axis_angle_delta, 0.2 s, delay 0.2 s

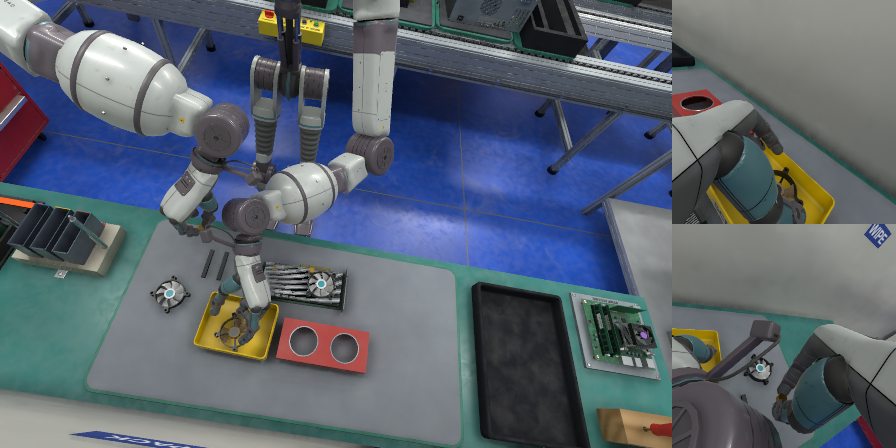R 617 -74 189, 0 0 -100, 72 -69 0, 0, tips 21 43 153, 24 72 155, 9 56 79. L 796 30 82, 58 -39 -72, -56 -83 0, 50, tips 22 -10 153, 22 -106 155, 9 -55 88. Camera 941 196 888, -49 4 -87, -13 98 12

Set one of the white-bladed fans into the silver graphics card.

right position: 0.0 0.0 0.0; gripper: 0.0; thumb: 0.1 1.3 -0.4; index: 0.2 -1.2 -0.4; middle: 0.0 0.0 0.0
left position: -0.4 -2.2 0.8; rotation: 0.00 0.00 -1.00 17.4; gripper: 4.9; thumb: 0.0 0.0 0.0; index: 0.0 0.0 0.0; middle: 0.0 0.1 0.5
